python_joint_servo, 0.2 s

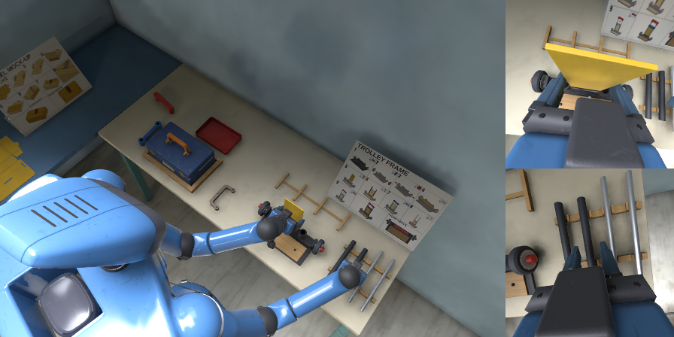R joints 15 24 80 13 -77 -26, 670 -320 78, 49 10 -87, 20 -98 0, 38. L joints -36 20 96 -32 -83 42, 605 -25 166, 69 14 -71, 20 -98 0, 84. Torso joints 666. Base. Camera 84 -435 1593, 33 40 -85, 77 -64 -1
right.servo_j([0.257, 0.413, 1.398, 0.227, -1.342, -0.457])
right.gripper.move(0.038)
left.servo_j([-0.634, 0.346, 1.673, -0.555, -1.451, 0.739])
left.gripper.move(0.084)
torso.move(0.666)
base.move(0.000, 0.000, 0.000)

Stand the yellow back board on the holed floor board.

right.servo_j([0.257, 0.412, 1.401, 0.227, -1.344, -0.457])
left.servo_j([-0.634, 0.340, 1.669, -0.556, -1.442, 0.743])
left.gripper.move(0.074)
